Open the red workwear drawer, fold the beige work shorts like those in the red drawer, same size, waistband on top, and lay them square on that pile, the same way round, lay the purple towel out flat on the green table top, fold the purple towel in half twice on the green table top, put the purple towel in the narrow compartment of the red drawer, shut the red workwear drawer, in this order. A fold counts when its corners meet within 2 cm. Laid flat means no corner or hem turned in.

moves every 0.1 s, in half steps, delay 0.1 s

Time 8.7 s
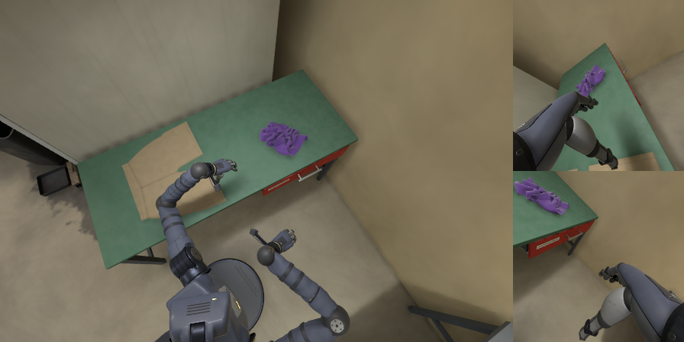C568 R529783280500600500577500563096t515488623i521606624m504606625r487607622l472604602e569733209 L464777357500600500423500437096t515512623i521394624m504394625r487393622l472396602e391784322

hold
B504500500
B515500500
B529500500
B542500500
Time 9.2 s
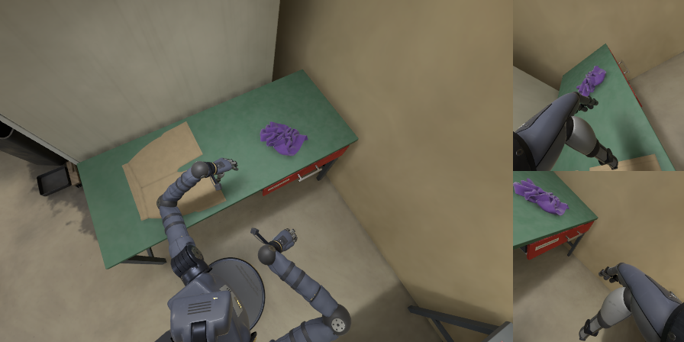C568 R533783283501600500577499563096t515488623i521606624m504606625r487607622l472604602e574733212 L468776360501600500423501437096t515512623i521394624m504394625r487393622l472396602e396784326

B552500500
B559500500
B561500500
B558500500
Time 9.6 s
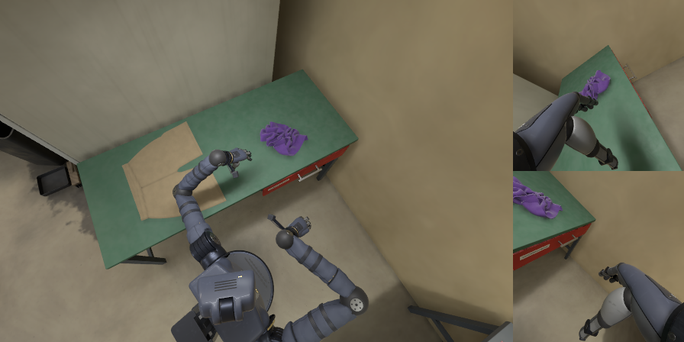C568 R553784299500600500577500563096t515488623i521606624m504606625r487607622l472604602e593733228 L488777376500600500423500437096t515512623i521394624m504394625r487393622l472396602e415784341

B552500500
B543500500
B531500500
B516500500
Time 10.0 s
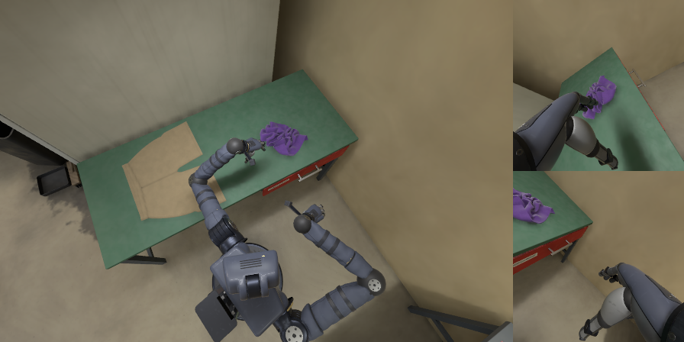C568 R568784311500600500577501563096t515488623i521606624m504606625r487607622l472604602e607733239 L503777389500600500423500437096t515512623i521394624m504394625r487393622l472396602e429783353

B507500504
B506500514
B511500528
R501502506 L500502504 B518501542
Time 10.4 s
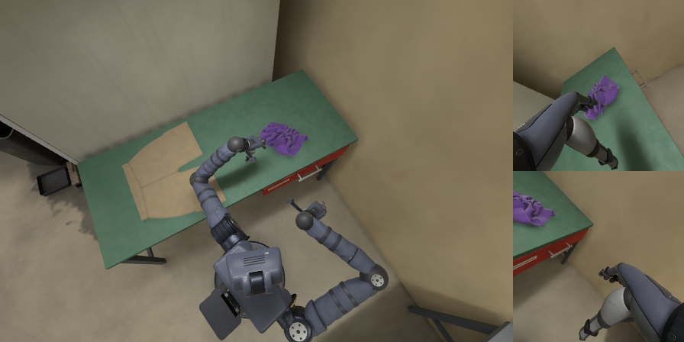C568 R566783315500600500575500566096t515488623i521606624m504606625r487607622l472604602e610733246 L498776390500600500425500434096t515512623i521394624m504394625r487393622l472396602e427783353

B524501554
B528502563
B531502569
L497498498 B533502573
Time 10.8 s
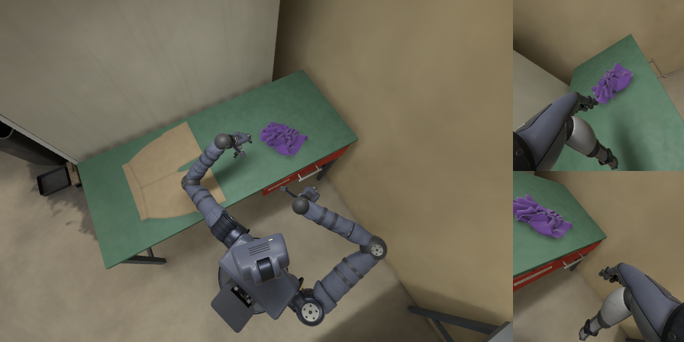C568 R558783336500600500562500579096t515488623i521606624m504606625r487607622l472604602e613733276 L478777397500600500438500421096t515512623i521394624m504394625r487393622l472396602e415784347

B534502575
R499500502 B534502575
B532502571
L498500499 B528502564
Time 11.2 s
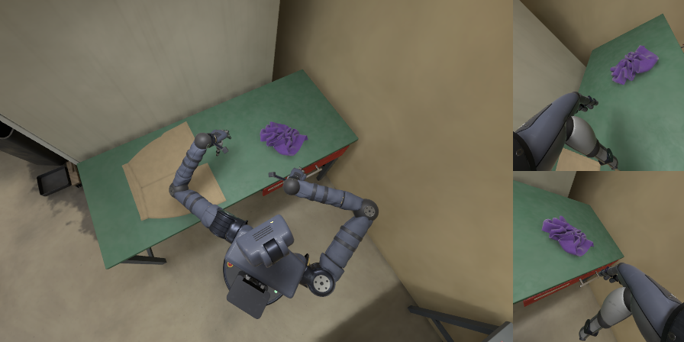C568 R544784359500600500543500590096t515488623i521606624m504606625r487607622l472604602e610733312 L452777401500600500457500410096t515512623i521394624m504394625r487393622l472396602e401784338

B524502555
R500498496 B519501542
R504500498 L503498499 B514501529
B508501516
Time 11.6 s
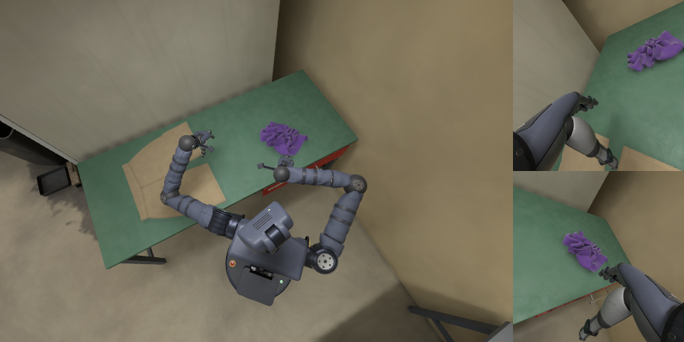C568 R532784370500600500530500595096t515488623i521606624m504606625r487607622l472604602e605733333 L435777400500600500470500405096t515512623i521394624m504394625r487393622l472396602e394784331

R504500498 L506498499
hold
hold
hold
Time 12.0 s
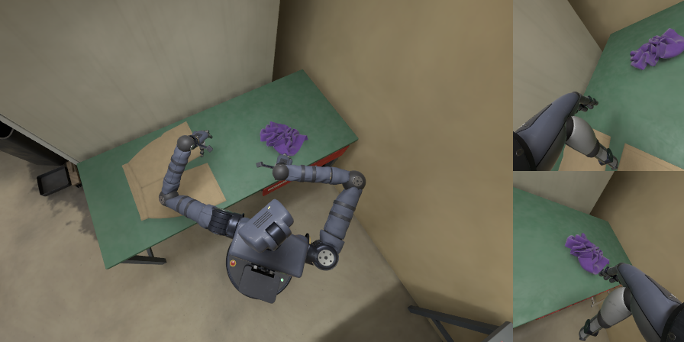C568 R532783371500600500530500596096t515488623i521606624m504606625r487607622l472604602e605733334 L435777399500600500471500404096t515512623i521394624m504394625r487393622l472396602e394783330

hold
R506504499500498500500
R516506494503496499500r500498500l500499501
R531512489507494500500t500507502i500496501m500498500
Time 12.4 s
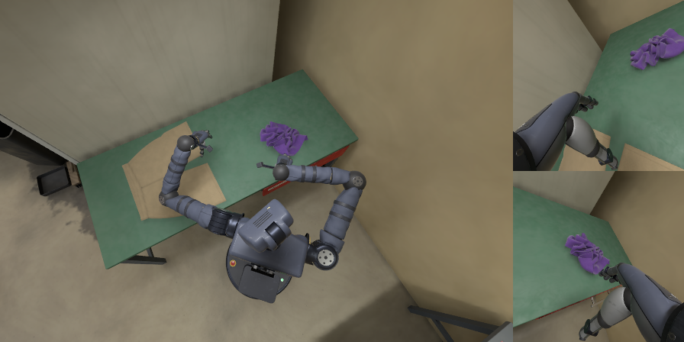C568 R533784371500600501528499596096t515488623i521606624m504606625r487606622l472604602e606733333 L435777400500600500471500404096t515512623i521394624m504394625r487393622l472396602e394784330

R545518486510490499500t500503501i500497501m500497500r500497500l500498501
R560526481512484500500t500508502i500496501m500496500r500497500l500498501
R571534479514482500500t500520504i500489503m500492501r500495500l500496502
R576540478516480498500t500502500i500496500m500495500r500496500l500499501
